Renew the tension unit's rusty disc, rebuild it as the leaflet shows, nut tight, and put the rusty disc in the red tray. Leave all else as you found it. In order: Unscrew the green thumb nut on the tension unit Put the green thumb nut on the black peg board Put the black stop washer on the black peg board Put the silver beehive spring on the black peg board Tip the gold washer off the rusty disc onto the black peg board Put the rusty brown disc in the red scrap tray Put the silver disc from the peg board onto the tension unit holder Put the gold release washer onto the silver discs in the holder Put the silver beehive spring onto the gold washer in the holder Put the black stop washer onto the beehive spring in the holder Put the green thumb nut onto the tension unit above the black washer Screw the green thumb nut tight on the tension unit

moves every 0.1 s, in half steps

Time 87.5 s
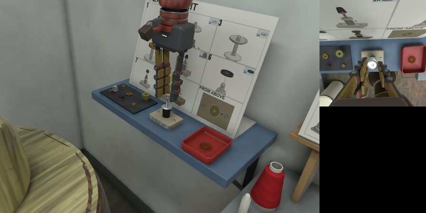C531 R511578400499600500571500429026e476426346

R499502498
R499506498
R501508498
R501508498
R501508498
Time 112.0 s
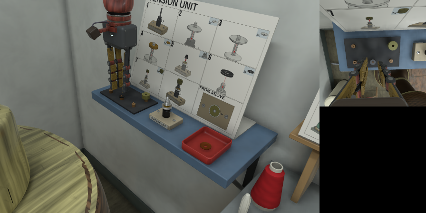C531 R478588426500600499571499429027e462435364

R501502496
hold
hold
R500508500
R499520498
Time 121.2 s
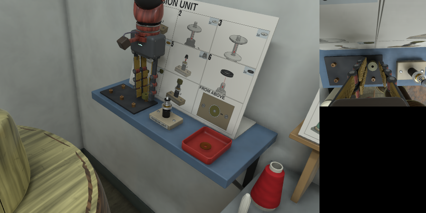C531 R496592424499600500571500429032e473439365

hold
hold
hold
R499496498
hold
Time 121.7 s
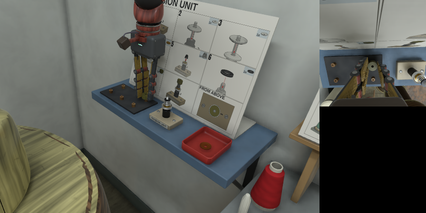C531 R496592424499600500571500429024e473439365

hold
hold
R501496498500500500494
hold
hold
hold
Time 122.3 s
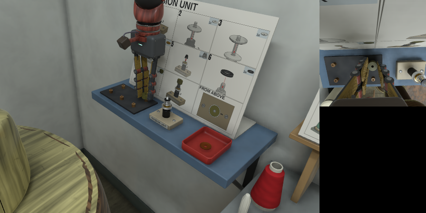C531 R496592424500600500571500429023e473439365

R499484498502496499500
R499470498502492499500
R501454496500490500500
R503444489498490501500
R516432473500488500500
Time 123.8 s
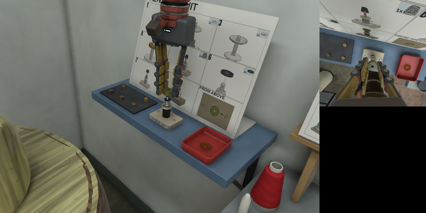C531 R511575401500600500586500449023e474425344

hold
hold
hold
hold
R501500498
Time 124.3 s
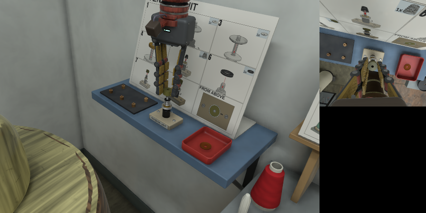C531 R511575401500600500586500449023e474425344

R501502496
R501504496
R499504496
R499504498
hold
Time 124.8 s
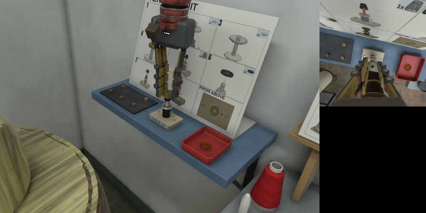C531 R511577400500600500586500449023e475426345

R501500498
hold
hold
hold
R499498498500540500500
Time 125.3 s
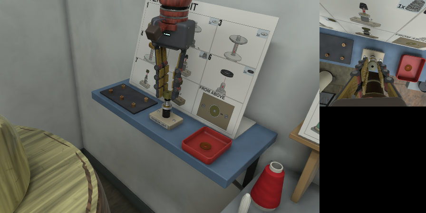C531 R511577401500600500586500449023e475426345

R499498498500582500500
R501496498501598502500
R501496498502600501500
R501496498502600499500
R499496498502600499500
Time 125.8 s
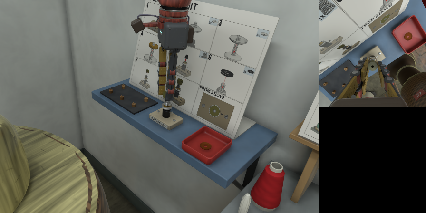C531 R511577401500600500510500400023e475426345

R499496498502600501500
R499496498502600501500
R499496498502600501500
R499496498500600500500
R499496498500600500500
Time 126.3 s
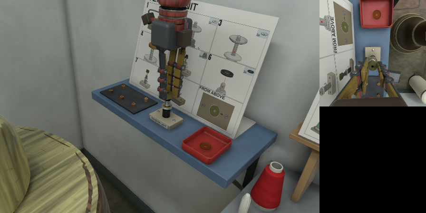C531 R511577401500600500426500433023e475426345

R499496498502600499500
R502496499502600501500
R502496499502600501500
R502496499500600500500
R502496499500594500514
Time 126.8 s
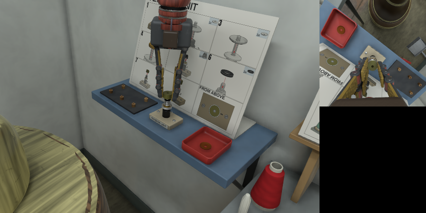C531 R510577401500600499402500518023e475426345

R502496499502560499509
hold
hold
hold
R499498496
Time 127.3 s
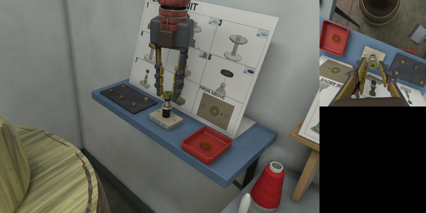C531 R511577401501600500406501535032e475426345

R499498496500492500500
R499498496500456500500
R499498496500418500500
R499496496500400500500
R501496496500396500500
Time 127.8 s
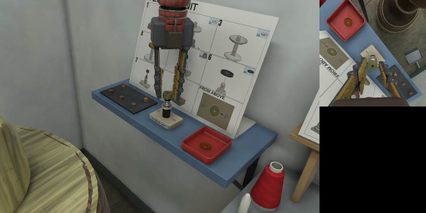C531 R511577401500600500403500477032e475426345

R501498498499394498500
R501498498499394498500
R499496498500396500500
R501496496500396500500
R501498496499394498500
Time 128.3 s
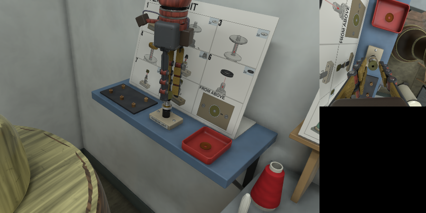C531 R511577401500600501465501406032e475426345

R501498498499394498500
R499496498500396500500
R501496498500396500500
R501498498499396498500
R501498498499396498500
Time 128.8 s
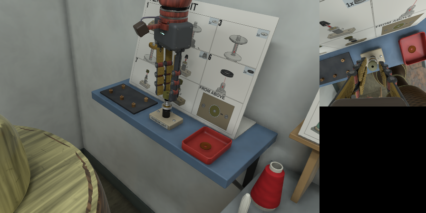C531 R511578401500600500558500418032e475426345

R499496498500394500500
R501496498500394500500
R501498498499396498500
R499498498499396498500
R499496498500394500500
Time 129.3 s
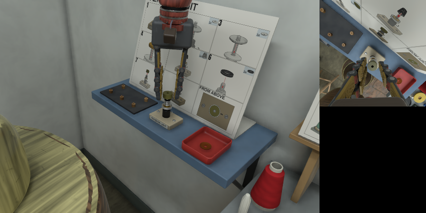C531 R511577401500600500600500502032e475427345

R499496498500394500500
R501498498499396498500
R499498498499396498500
R499496498500396500500
R499496498500396500500
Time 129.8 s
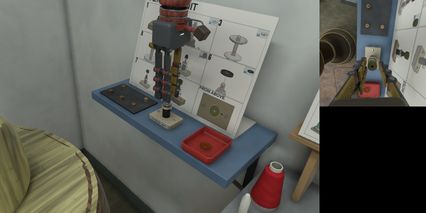C531 R511577401500600499554501584032e475427345

R499498498500396500500
R499498498500394500500
R499496498502394499500
R499496498501396498500
R499496496499396498500
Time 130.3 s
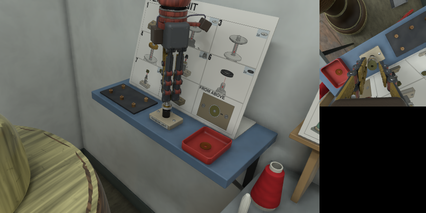C531 R511577401501600500461500592032e475427345

R499496496500402500500
R501498498500438500500
R501498498
hold
R499496498500500500486
hold
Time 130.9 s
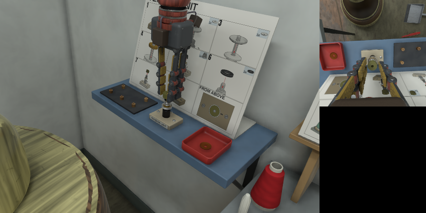C531 R511577401500600499430501571032e475427345

hold
hold
hold
hold
hold
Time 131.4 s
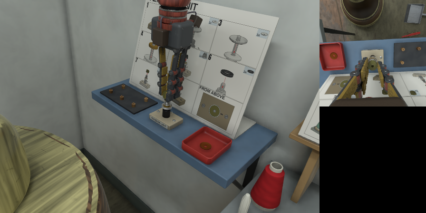C531 R511577401500600499430501572023e475427345

R499496498502500499494
hold
hold
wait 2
R499496498501544502500
R501496498501586502500
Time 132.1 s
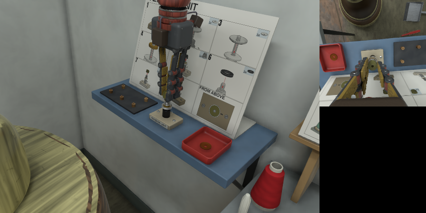C531 R511577401500600500439501579023e475427345

R499496498501604502500
R499496498500604500500
R500496500500604500500
R500496500502604501500
R500496500502606501500
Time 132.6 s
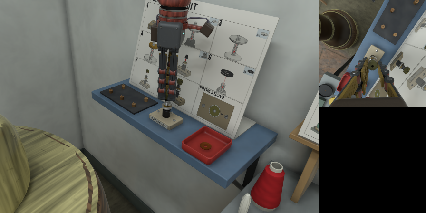C531 R511577401500600499531501595023e475427345

R500496500502606501500
R500496500502606501500
R500496500502604501500
R500496500501604502500
R502496499500606500500
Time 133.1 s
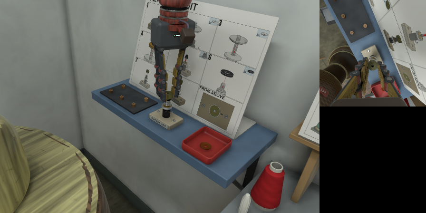C531 R511578401500600499596501528023e475427345

R502496499502606499500
R502496499502604501500
R502496499502604501500
R502496499502606499500
R502496499502606499500
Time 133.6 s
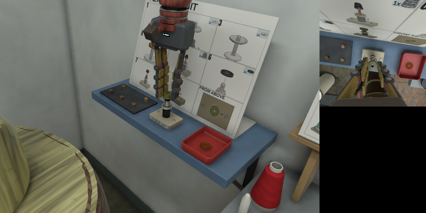C531 R511578401500600499577500436023e475427345

R502496499502604501500
R502496499502604501500
R502496499502606499500
R502496499502606499500
R502496499502604499500
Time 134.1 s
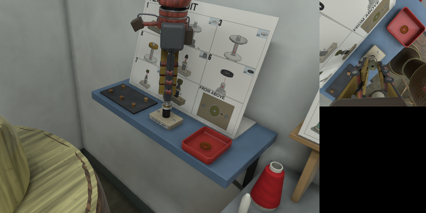C531 R510578401500600500500500400023e475427345

R502496499502604499500
R501496498502606499500
R501496498502606499500
R501496498502604499500
R501496498502604499500
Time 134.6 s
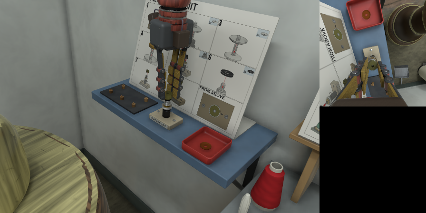C531 R510578401500600500412500452023e475427345

R501496498502606499500
R501496498502606499500
R501496498500598500514
R501496498500562500509
hold
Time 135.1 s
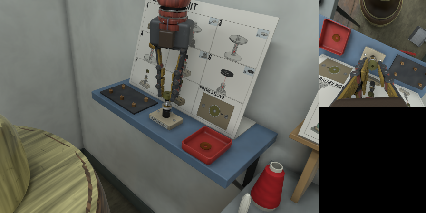C531 R511578401500600499406501534023e475427345

hold
hold
R499498498
R499498498500494500500
R499498498500458500500
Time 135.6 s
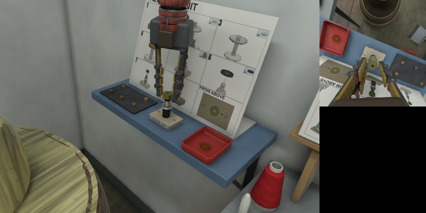C531 R511578401501600500406501534032e475427345

R499498496500418500500
R499498496500398500500
R501496496500394500500
R501496498500394500500
R501496498500396500500
